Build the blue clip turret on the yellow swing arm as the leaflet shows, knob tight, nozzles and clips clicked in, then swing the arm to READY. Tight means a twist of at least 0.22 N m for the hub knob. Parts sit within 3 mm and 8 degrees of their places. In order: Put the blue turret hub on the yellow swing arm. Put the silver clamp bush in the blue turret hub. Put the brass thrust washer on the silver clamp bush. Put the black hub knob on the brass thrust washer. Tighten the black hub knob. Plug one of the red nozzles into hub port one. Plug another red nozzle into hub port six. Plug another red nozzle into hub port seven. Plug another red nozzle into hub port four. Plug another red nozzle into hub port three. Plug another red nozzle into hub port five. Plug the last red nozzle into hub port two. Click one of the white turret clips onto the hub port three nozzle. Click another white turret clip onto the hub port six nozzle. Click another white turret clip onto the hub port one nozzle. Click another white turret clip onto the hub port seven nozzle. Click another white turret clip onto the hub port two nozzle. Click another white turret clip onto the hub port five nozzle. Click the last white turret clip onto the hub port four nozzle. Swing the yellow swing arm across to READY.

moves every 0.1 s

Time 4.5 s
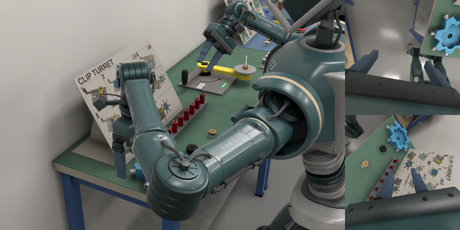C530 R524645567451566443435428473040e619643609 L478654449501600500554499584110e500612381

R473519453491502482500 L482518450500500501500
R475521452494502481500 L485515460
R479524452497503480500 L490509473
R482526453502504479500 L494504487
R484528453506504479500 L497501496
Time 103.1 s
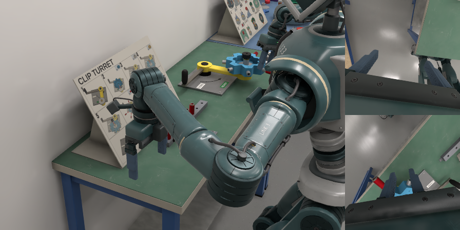C530 R585671624475596488415472456031e675613622 L485660459500600500554500584110e525621398

R458500473471523503500
R455501472471523503500
R453503472471523503500
R452503472471524503500
R450504473471524503500
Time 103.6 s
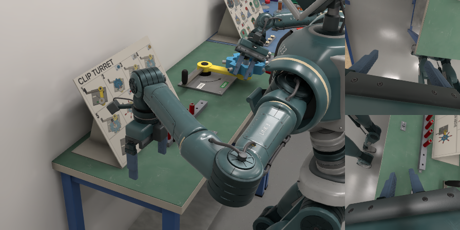C530 R560672608458578453409461516031e659620632 L485660459500600500554500584110e525621398

R451504475472523503500
R452505476472524503500e476513509
R454506477471524503500
R455507479472524504500
R457511480473523503500
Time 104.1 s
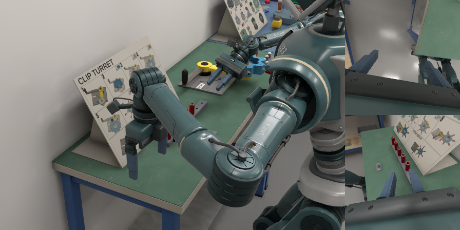C530 R534675594432546443430483569031e645629636 L485660459500600500554500584110e525621398

R458515481476521503500
R466517485482516502500
R479516490490509502500
R491511495497504501500
R497505499
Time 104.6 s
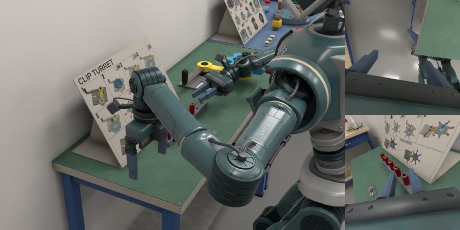C530 R521682588420531448446501584031e635643635 L485660459500600500554500584110e525621398

hold
R500500500
hold
R499503498
R495509496
R492515494
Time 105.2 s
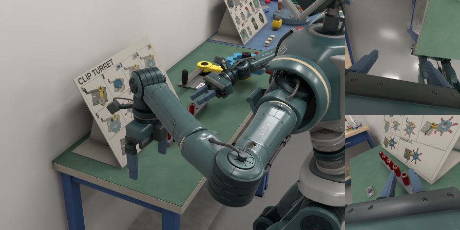C530 R520684587420531448445500584031e633644635 L485660459500600500554500584110e525621398

R490517494
R491516495
R494511497
R497507498
hold
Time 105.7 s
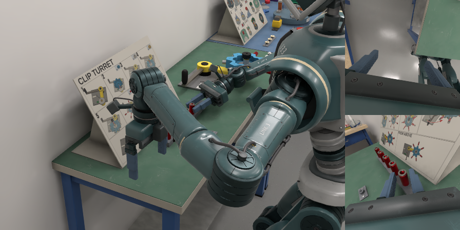C530 R516691584420531448445500584031e629650633 L485660459500600500554500584110e525621398

hold
R500500500500500500469
hold
hold
hold
hold
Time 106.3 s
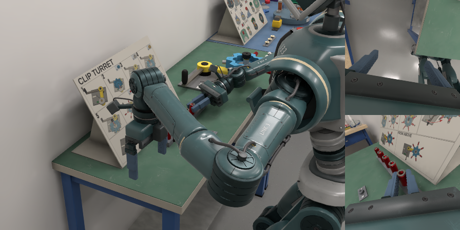C530 R516691585420531448446500584018e629650633 L485660459500600500554500584110e525621398

hold
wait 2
R501496500
R501490500
R502479504499501501500
R503470510497505501500
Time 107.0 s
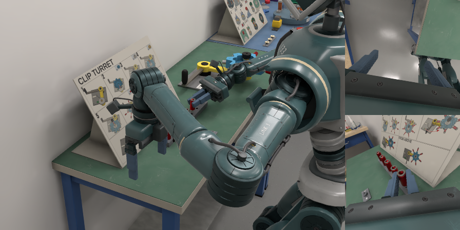C530 R517684586419530449447501585018e630647634 L485660459500600500554500584110e525621398

R508465526492513499500
R515467540486520496500
R520470548481526494500
R522474550479529493500
R525478550478531493500
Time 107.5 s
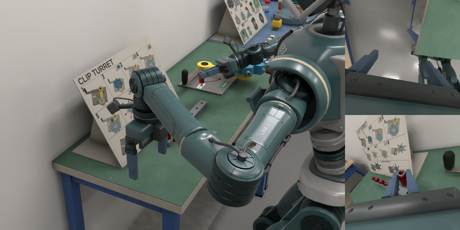C530 R526668609406529479489533594018e645630636 L485660459500600500554500584110e525621398

R528481549478531493500
R531484548478531494500
R534486547479531494500
R538488546479532495500
R540490544478532496500
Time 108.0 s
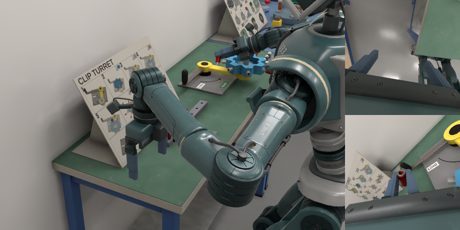C530 R544660635411540521544564562018e664619629 L485660459500600500554500584110e525621398

R543491543478532497500
R545493541478532497500
R546496536477531498500
R546498533476531499500
R546501529476530500500
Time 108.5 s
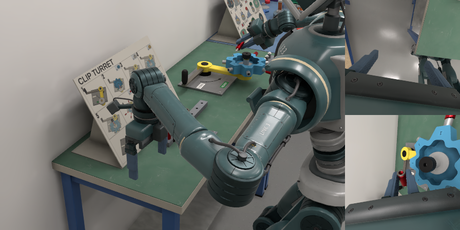C530 R568658656435560546566575496018e677615620 L485660459500600500554500584110e525621398

R546503526475530501500e513501487
R545504523474529501500
R542505518473527502500
R541508515472527503500
R541511513471526504500
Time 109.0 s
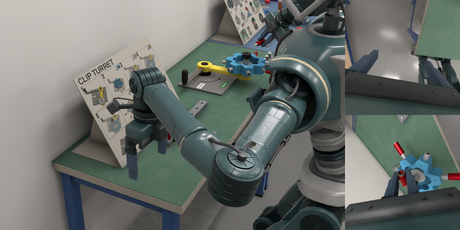C530 R592661668457582538544555429018e683615614 L485660459500600500554500584110e525620398

R539514510472524503500
R536517508474522502500
R525517504482515500500
R513514501490507499500
R505508500496502499500
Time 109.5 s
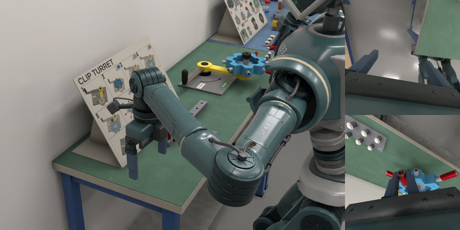C530 R606669671464592518519526405018e684614613 L485660459500600500554500584110e526620398

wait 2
R500500500500500500500
hold
R502504498
R505508494
R510514490500501501500
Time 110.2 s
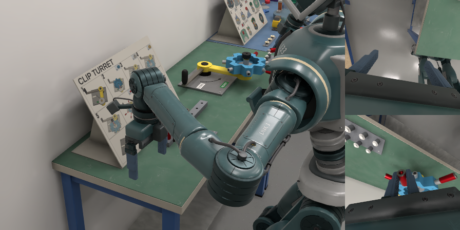C530 R607672670465592518519526405018e684614612 L485660459500600500554500584110e525620398

R511519488e509500488
R507521490e506501492
R502519494e502503498
R499514497e500502501
R497509499e499499502
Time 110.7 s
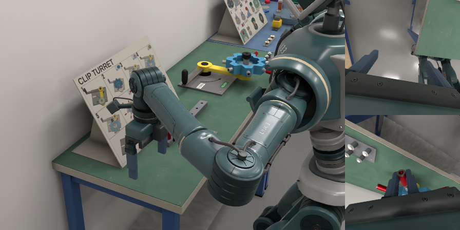C530 R610681665464591518518526405018e687614609 L485660459500600500554500584110e526620398

R495504499
R492501499
R490500499
R490500499
R491499499
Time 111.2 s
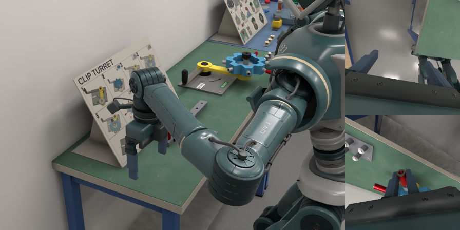C530 R607682665464592518518526405018e685614611 L485660459500600500554500584110e526620398

R492500499
R492500499
R491500499
hold
hold
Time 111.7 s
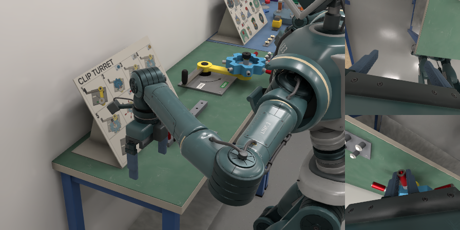C530 R604682664464592518518526405018e684614613 L485660459500600500554500584110e526620398

R498500500
R499500500
R500500500
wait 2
R499500500500500501513
hold
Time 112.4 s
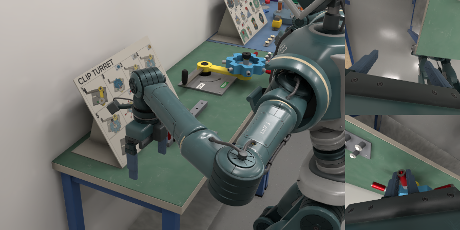C530 R604682664463591518518526405018e684614612 L485660459500600500554500584110e526620398

R500499500500500500500
hold
R501498500
R502495499
R503487496499500500500
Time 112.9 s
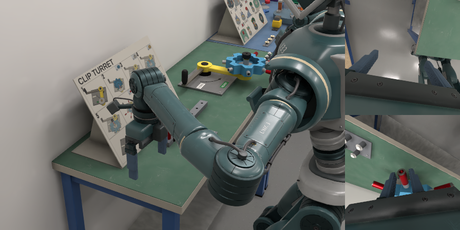C530 R605681664463591518518526405031e685614612 L485660459500600500554500584110e526620398

R504476492498502499500
R497470485493507497500
R483468475486514493500
R472470468481519490500e475506529
R467475465478523488500
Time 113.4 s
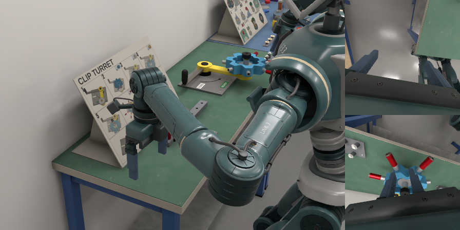C530 R600666654475597507501507400031e681614616 L485660459500600500554500584110e526620398

R464479464476525487500
R460482462475525487500
R457486460475525487500
R455489459475525486500
R454493459475525486500
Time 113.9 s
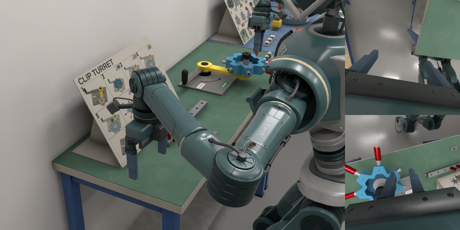C530 R579657632495595470452471417031e654619634 L485660459500600500554500584110e525621398

R452496459476526487500e455505516
R452500459476526488500
R451504459477525488500
R450509460476525488500
R450512462476526488500
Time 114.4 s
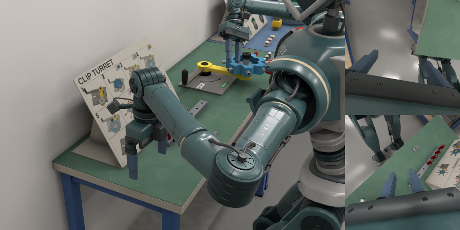C530 R553658609494574433414462465031e631624640 L485660459500600500554500584110e525621398

R451516463477526488500
R453520465477526488500
R454524467476526488500
R455527469477526488500e483524494
R458531471480524489500e483523493
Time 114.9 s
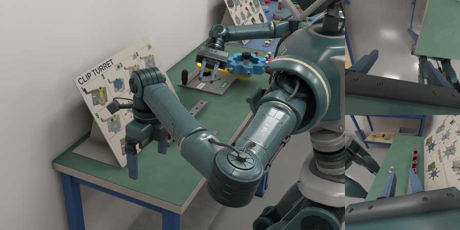C530 R528668589472543414404483523031e618636638 L485660459500600500554500584110e525621398

R462535474484520491500e483528490
R472532480489514494500e487531488
R484524488494508497500e493524490
R493515494498504499500
hold
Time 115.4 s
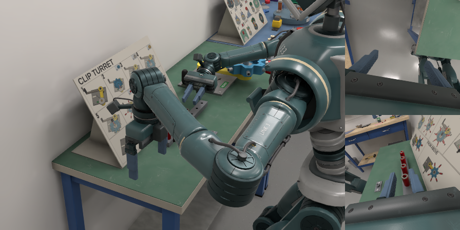C530 R515682579458531415411500545031e611648633 L485660459500600500554500584110e525621398

hold
hold
R498507498
R496514495
R496518492
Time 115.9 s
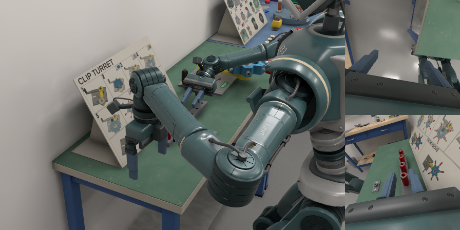C530 R514685578457531415411500545031e610650632 L485660459500600500554500584110e525621398

R495518491
R496514492
R498509495
R499505498
hold
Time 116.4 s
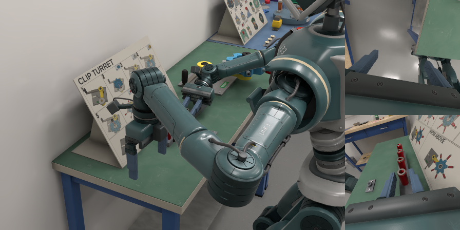C530 R512691574457531415411500545031e608654629 L485660459500600500554500584110e525621398

hold
R500499500500500500469
hold
R500500500
hold
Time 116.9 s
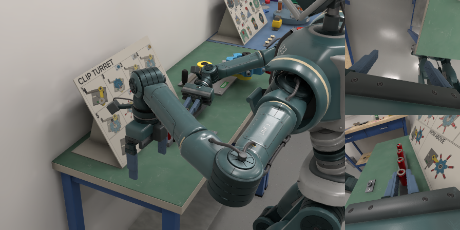C530 R512691574457531415411500545018e608654629 L485660459500600500554500584110e525621398

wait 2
R500497500
R500492500
R500482501501501500500
R502474505503501498500
R509472515509502492500
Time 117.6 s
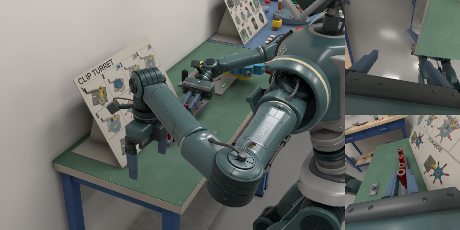C530 R513684575456533416411500546018e609649632 L485660459500600500554500584110e525621398

R515475525515504486500
R520481532521506481500e511446517
R523486537524507478500e508446512
R527488542526508476500
R530490546527508475500
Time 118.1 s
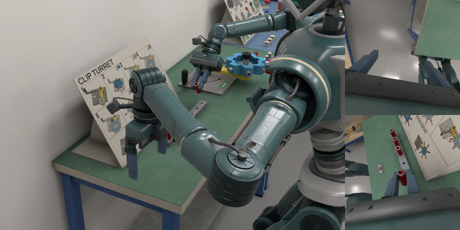C530 R524674593467576444419508558018e615623639 L485660459500600500554500584110e525620398

R532491548528508475500
R532491548528508475500
R531493547528508475500e489475497
R530495544527507475500e483476495
R529500541526507476500
